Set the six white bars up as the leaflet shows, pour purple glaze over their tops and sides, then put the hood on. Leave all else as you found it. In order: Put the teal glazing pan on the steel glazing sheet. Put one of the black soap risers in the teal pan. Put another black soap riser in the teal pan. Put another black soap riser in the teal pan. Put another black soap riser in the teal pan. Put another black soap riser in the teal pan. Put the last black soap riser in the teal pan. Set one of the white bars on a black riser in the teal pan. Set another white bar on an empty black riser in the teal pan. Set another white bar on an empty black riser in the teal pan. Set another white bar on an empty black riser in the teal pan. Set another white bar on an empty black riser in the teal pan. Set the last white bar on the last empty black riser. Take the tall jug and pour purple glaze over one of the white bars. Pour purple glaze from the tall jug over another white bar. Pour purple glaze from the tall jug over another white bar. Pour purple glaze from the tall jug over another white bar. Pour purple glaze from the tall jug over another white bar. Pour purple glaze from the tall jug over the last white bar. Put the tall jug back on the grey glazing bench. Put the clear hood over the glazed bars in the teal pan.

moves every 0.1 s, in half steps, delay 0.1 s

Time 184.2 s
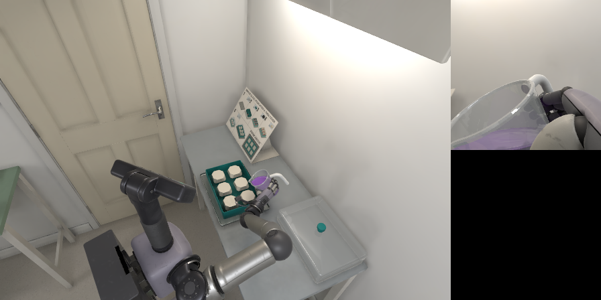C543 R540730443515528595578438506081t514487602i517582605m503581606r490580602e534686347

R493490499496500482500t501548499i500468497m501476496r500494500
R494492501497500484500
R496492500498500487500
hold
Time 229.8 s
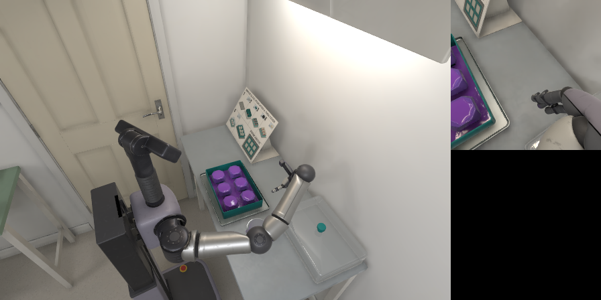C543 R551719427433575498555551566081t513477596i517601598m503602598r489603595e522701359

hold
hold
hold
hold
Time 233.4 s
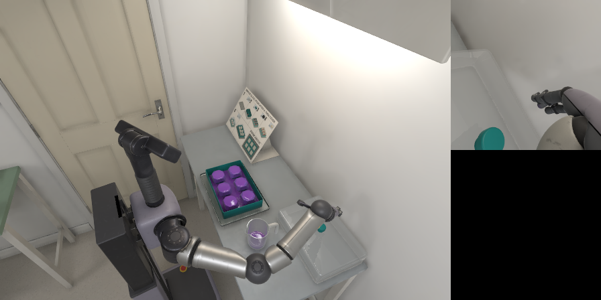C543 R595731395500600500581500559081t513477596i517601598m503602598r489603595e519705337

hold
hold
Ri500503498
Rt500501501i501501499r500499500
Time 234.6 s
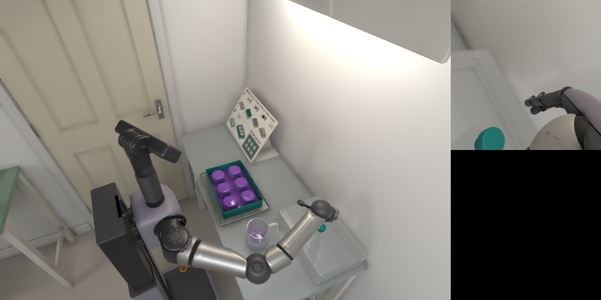C543 R595731394500600500581500559081t513489603i520590604m505590606r491534560e519705337

R499510503t500512501i500488501m500488499
R499522503502502499500t500513501i500487501m500488500
R499530503i500488500m500488500
R498534501i500496499m500495500
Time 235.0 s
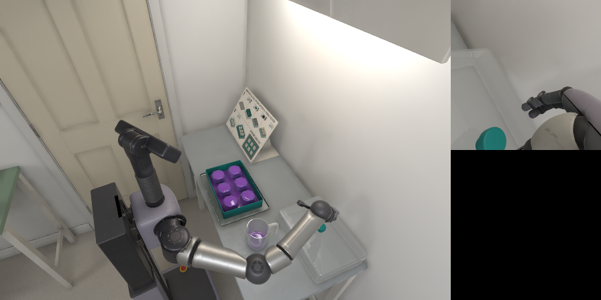C543 R595732395500600500581500558075t513495604i520581606m505582605r491534556e519706337

R498536501t500502499i500496500m500495500
R499536503t500503498i500497500m500496500e497524499
R499536503t500499500i500495500m500496500e497522499
R499534503t500515500i500490500m500490499r500501498
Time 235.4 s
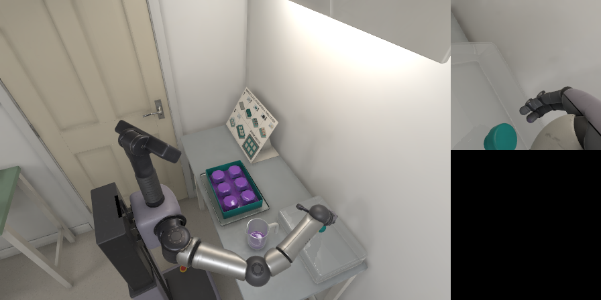C543 R596739395500600501582499558056t513504605i520573605m505573605r491534555e519708336

R498524501t500503500i500499500m500499500r500501500
Rt500515499i500495500m500494499r500500499
Rt500496499i500505500m501504500r500500501
hold
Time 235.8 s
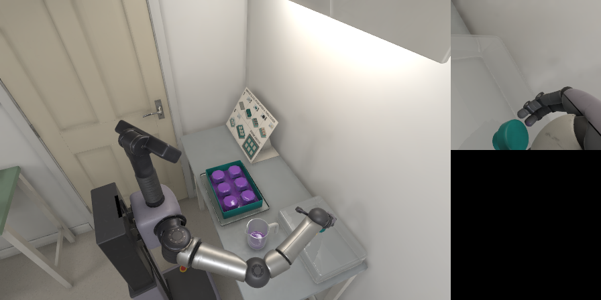C543 R596744395500600501582499558043t513512605i520567605m505568605r491534555e518710336

Rt500492500r500500501
Rt500496500
Rt500506500i500495500m500495500
Rt500506500m500495500
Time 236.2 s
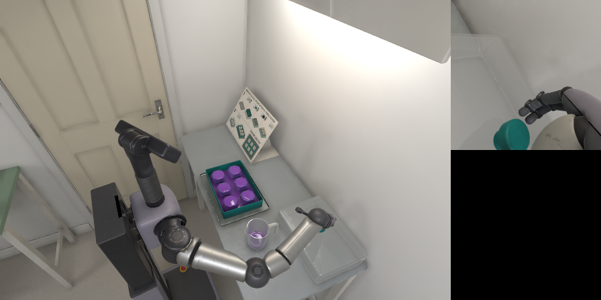C543 R596744395500600501582499558050t513508604i520571605m506571605r491534555e518710336

Ri500495500
Rt500504500i500495500m500496500
Rt500504500i500495500m500496500
Ri500495500m500496500
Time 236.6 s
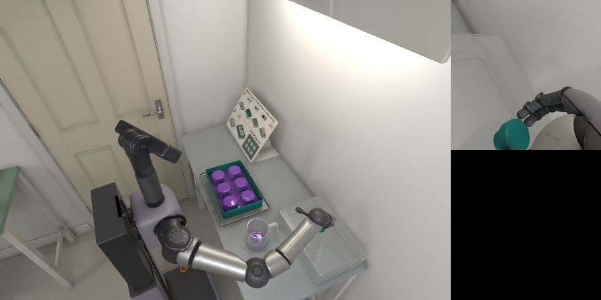C543 R596744395500600501582499558040t513513604i520566605m506566605r491534555e518710336

Rt500504500i500495500m500496500
Rt500499500i500495500m500496500
Ri500495500m500496500
Ri500500499m500496501
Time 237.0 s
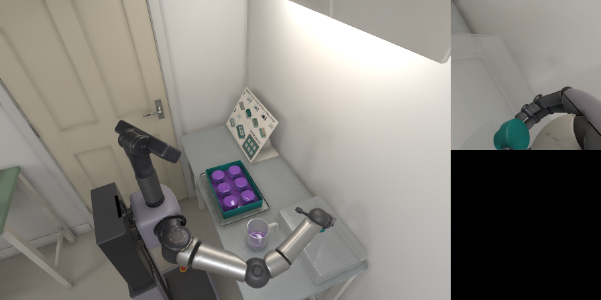C543 R596744395500600501582499558032t513516605i520560605m506560605r491534555e518710336

Ri500501500m500496500
Rt500502500i500499500m499500500
Rt500507499i500495500m500498499r500500499
Rt500510499i499493499m500497499r500500497
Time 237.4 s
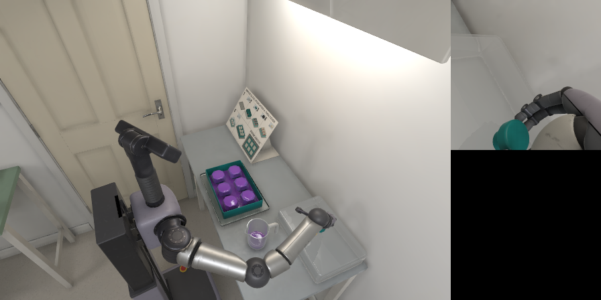C543 R596744395500600501582499558032t513514605i520559605m506558606r491534555e518710336

R496488502t500508499i499495499m500496499
R496464502t500509499i499495499
R495434504t501511498i499494498m500495498r500500498
R493406508t501512498i499493498m500494498r500500498
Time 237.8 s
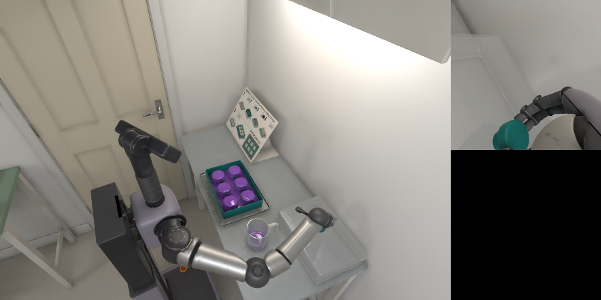C543 R596743395500600500582500558029t513516605i520558606m505558605r491534553e518710336

R485388514t501514497i499492498r500500498e507460514
R476384525t501516497m499493498r500500498e508458521
R466388536r500500498e507460523
R454398548r500501498
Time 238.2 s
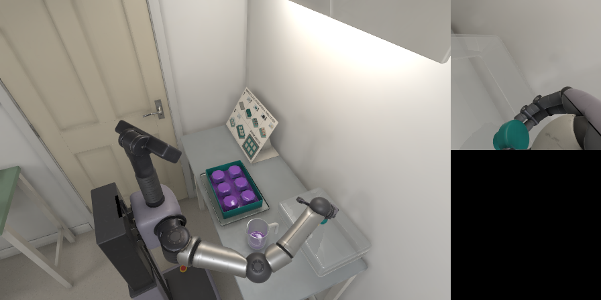C543 R594727397500600501582499558028t512516604i520557605m505557605r491534550e519704338

R442414561t502515497r500501498
R433430569
R427450579
R420468584r500501499e504490527
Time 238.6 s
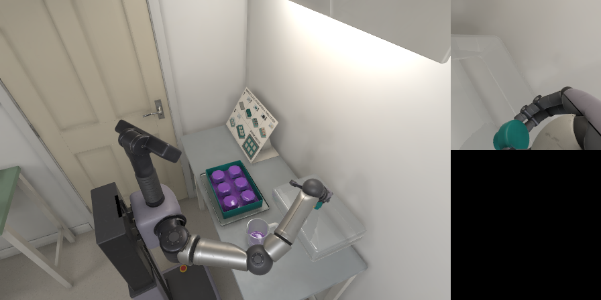C543 R586712406500600501582499558028t513517605i520557605m505557605r491535548e520698341

R418482588e506496531
R415488587500502500500e506498535
R414492585
R411496582
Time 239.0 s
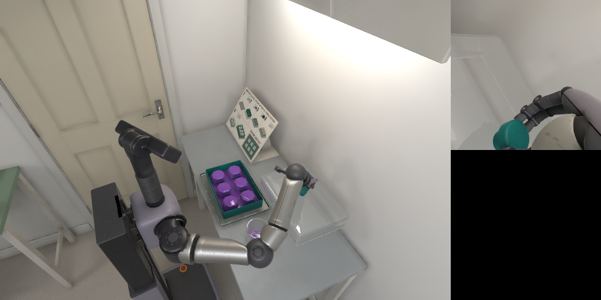C543 R575709418501600500582499558028t513517605i520557605m505557605r491536547e521696346

R408496581
R406496578e504496540
R404496577
R402498573
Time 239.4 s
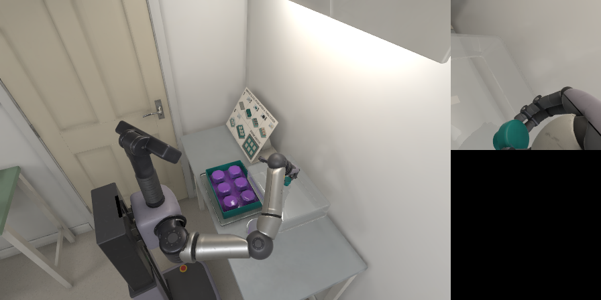C543 R559708433501600500582499557028t513517605i520558605m505557605r491536547e521694352

R398498570
R397496567e497490550
R395496563t500515497i499491498e495490555
R393496560e493492561
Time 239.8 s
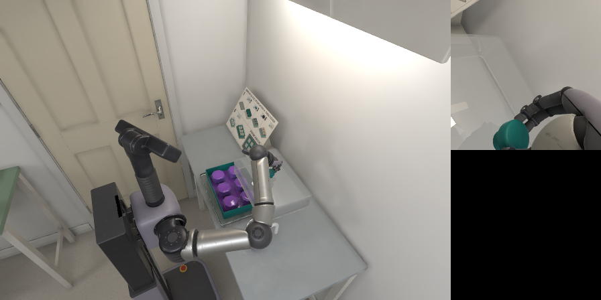C543 R545709443501600501582499557028t513517605i520558605m505557605r491536547e521693360

R392498556
R391502554
R391508554
R392516551e483494566
